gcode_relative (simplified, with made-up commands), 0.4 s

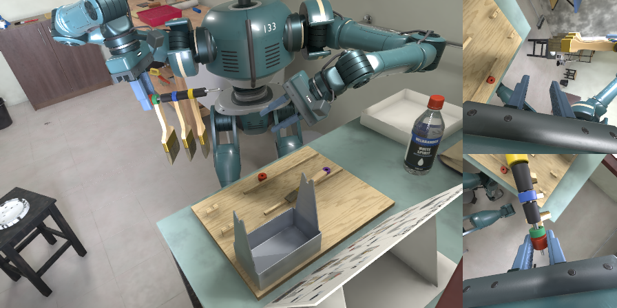R 417 -254 1115, 5 13 -99, 98 -21 2, 23. L 430 17 1033, -17 -82 -55, -37 -47 80, 36. Base. Camera 1069 -49 1433, -79 -5 -61, 4 99 -13

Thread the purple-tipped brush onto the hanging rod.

T1 G91 G1 X0.0 Y0.0 Z0.0 A0.0 B0.0 C0.0 S0.0
T2 G91 G1 X-12.4 Y40.0 Z-52.0 A11.2 B-11.7 C-4.9 S36.3
